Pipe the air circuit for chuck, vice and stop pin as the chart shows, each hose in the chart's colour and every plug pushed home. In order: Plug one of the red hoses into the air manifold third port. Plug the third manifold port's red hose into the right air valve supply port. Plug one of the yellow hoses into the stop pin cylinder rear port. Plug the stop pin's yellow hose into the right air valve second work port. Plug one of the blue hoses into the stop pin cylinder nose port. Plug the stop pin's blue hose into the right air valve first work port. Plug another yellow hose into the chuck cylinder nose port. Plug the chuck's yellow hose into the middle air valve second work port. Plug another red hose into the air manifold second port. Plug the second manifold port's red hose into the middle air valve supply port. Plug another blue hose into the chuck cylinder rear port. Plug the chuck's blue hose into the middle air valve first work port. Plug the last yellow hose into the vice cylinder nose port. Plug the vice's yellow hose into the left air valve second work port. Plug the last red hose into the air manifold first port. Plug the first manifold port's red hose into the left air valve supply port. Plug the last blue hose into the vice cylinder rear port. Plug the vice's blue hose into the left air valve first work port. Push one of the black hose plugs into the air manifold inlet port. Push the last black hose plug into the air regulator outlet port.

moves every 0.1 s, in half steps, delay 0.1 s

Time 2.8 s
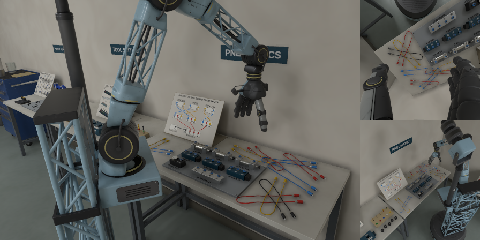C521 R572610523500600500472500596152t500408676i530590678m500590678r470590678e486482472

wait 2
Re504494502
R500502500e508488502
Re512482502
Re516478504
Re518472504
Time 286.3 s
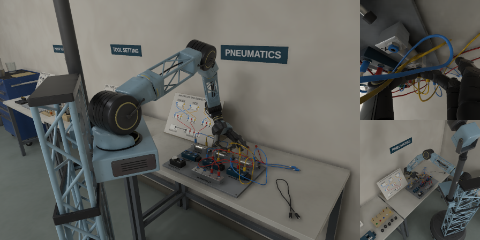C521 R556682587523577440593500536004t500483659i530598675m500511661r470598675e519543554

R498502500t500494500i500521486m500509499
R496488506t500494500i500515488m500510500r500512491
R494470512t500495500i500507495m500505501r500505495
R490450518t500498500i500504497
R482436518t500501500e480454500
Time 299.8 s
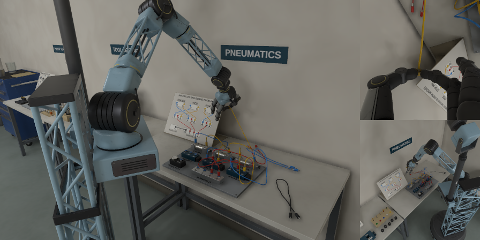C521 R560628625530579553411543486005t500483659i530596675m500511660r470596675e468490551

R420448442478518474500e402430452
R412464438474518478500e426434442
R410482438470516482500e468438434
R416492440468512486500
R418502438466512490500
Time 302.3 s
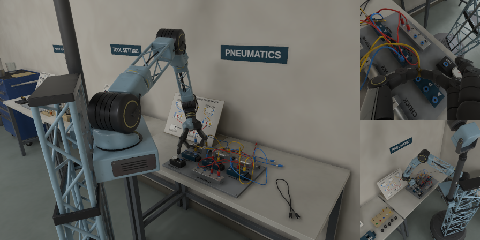C521 R509676586507574434401500489004t500483659i530593677m500511660r470593677e487529569

hold
Ri500501500r500501500
hold
hold
R500502500488500500500e488528516
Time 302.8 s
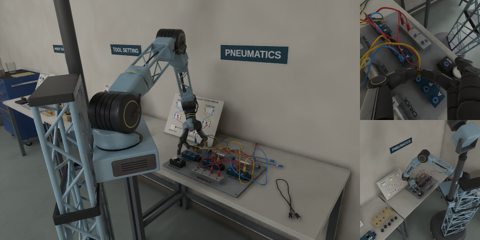C521 R509676586507575434401500489005t500483659i530594677m500511661r470594677e487528568

R502502500478500498500
R500504502482500498500m500487492
R502500500492500498500t500511493m500484490
Rt500510494m500485492
Rt500508495m500488493
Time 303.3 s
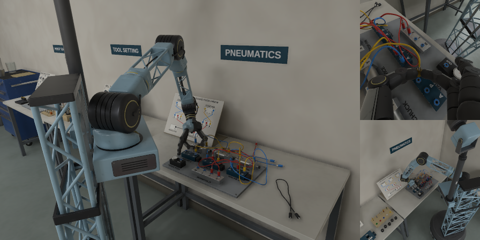C521 R509676585508567427401500489005t500483659i530594677m500511661r470594677e485535572

hold
hold
R500510504
R498518512
R498520510
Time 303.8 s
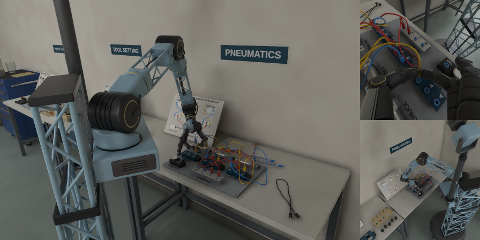C521 R509678587508567426401500489005t500483659i530594677m500511661r470594677e484537573

R500514504
R502510498
R502510500
R500506504
R500504506t500510494m500485491
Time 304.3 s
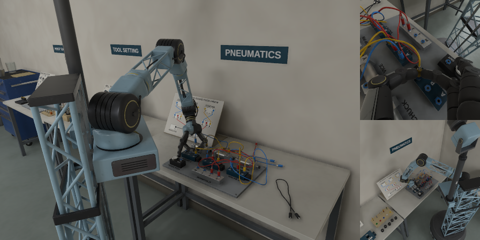C521 R509680587508567426401500489005t500483659i530594677m500511661r470594677e485540573

R500502508t500511493m500483489
R500502508t500512492m500481487
R500502510t500514491m500478485
R500502510t500515490m500476483
R500504506t500516490
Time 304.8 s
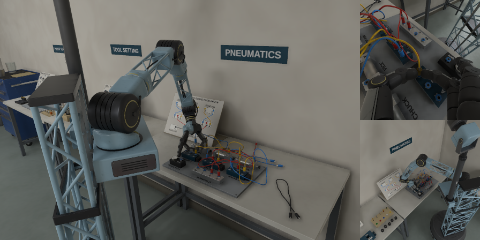C521 R509680589508567426401500489005t500483659i530594677m500511661r470594677e484541574

R500508502
R500514500
R500518500
R500518500
R500516498
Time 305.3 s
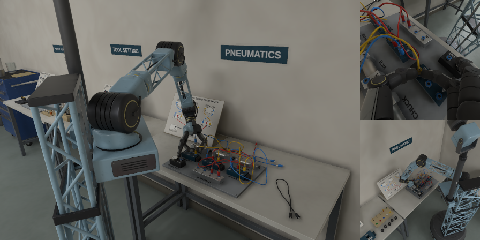C521 R509682590508567426401500489005t500483659i530594677m500511660r470594677e484543574

R500514498
hold
hold
hold
hold
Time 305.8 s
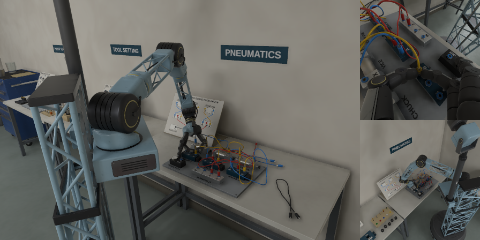C521 R509683590508567427401501489005t500483659i530594677m500511660r470594677e484544575

R500508496
R500508496
R502508496
hold
hold
hold
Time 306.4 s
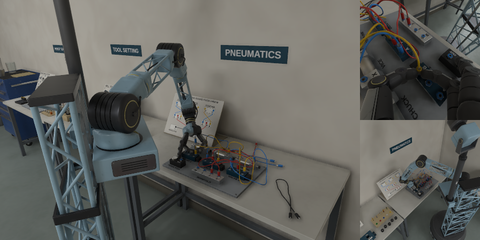C521 R509684590508567427401500489005t500483659i530594677m500511660r470594677e484544575

R502502496t500508495m500487493
R502500496t500500501m500499500
Rt500499500m500501500
R502498496
R500486496t500498500m500501500
R500474498t500504498i500530481m500496498r500530481
R500476498t500508496i500525485m500490495r500525485
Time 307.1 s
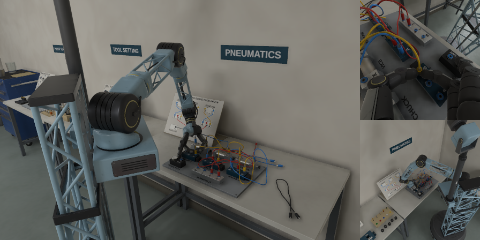C521 R509682590508567427401500489007t500482659i530594676m500512660r470595676e485541574

Rt500509495i500511494m500488494r500511494
R500502500i500494504r500494504
R500508500m500488493
R500514500t500509495i500492505m500487493r500492505
R500518500i500492505m500486492r500492505
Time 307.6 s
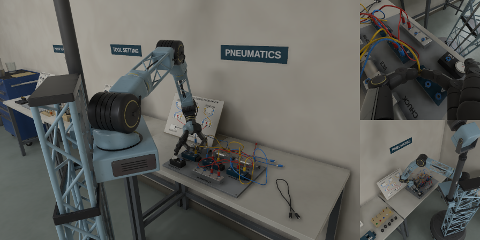C521 R509681590508567427401500489005t500483659i530609669m500512660r470609669e485541574

Rt500510494m500485491
Rm500484491
Rt500511494i500499500m500484490r500499500
Rm500483490
Rt500512493m500482489
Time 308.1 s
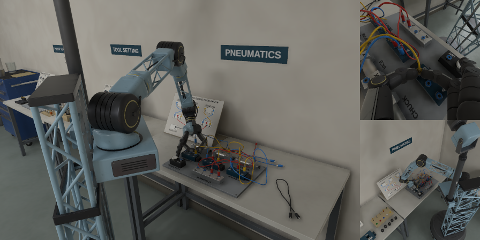C521 R509682590508567427401500489005t500484658i530602673m500512660r470602673e485542574

R500508498
R500510498i500499500m500481488r500499500
hold
Rt500513492i500498501m500479487r500498501
hold
Rt500514491i500498501m500478486r500498501
hold
Rt500515491i500497502m500477485r500497502
R500504498
R500500498t500516490i500497502m500476483r500497502
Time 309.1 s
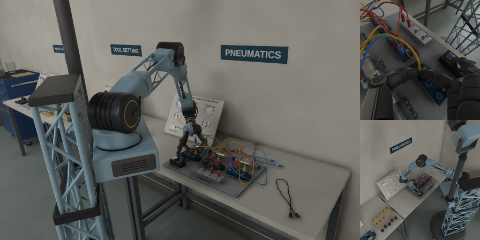C521 R509682590508567427401500489005t500484658i530599674m500512660r470599674e485543574

R500498498
R500496498
Rt500513492i500497501m500480487r500497501
hold
Rt500514491m500478485
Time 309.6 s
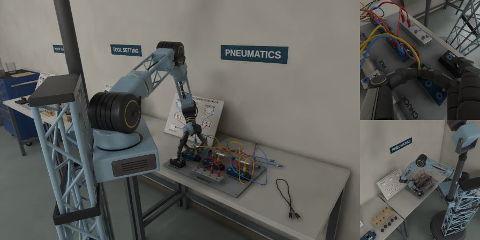C521 R509682590508567427401500489005t500484659i530595676m500512660r470595676e485542574

Rt500516490m500476483
hold
R500500498
R500506498
Rt500508495m500487492
R502504498t500500501m500499500
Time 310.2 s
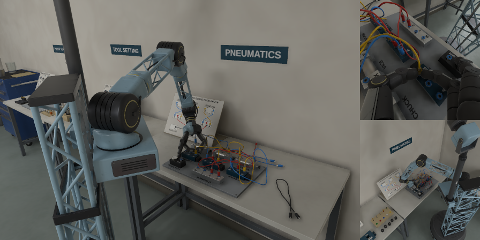C521 R509682590508567427401500489005t500484659i530594677m500512660r470594677e485543574

Rt500499500m500501500
hold
R502496502t500498500m500501500
R500482512t500498500m500502500
R500462520t500494500i500502499m500506500r500502499
R500446528t500495499i500515492m500507499r500515492
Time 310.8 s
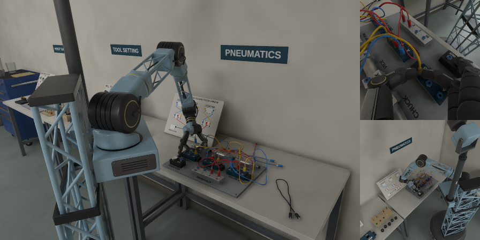C521 R509680591508567427401500489008t500482659i530594677m500514661r470594677e485541574

R512432530i500520489r500520489
R530422530t500499499i500522486m500503500r500522486
R534434520i500517488r500517488
R520464510i500512491r500512491
R504492502i500507494r500507494
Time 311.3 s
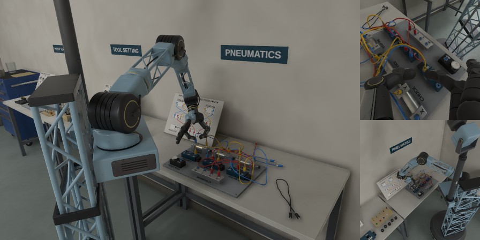C521 R514664597508568427401500489019t500478658i530619662m500520660r470619661e486534571

Ri500503497r500503497
hold
R504496500t500499500i500505496m500501500r500505496
R526472508502502500500i500505496r500505496
R550446516506504502500e516472482
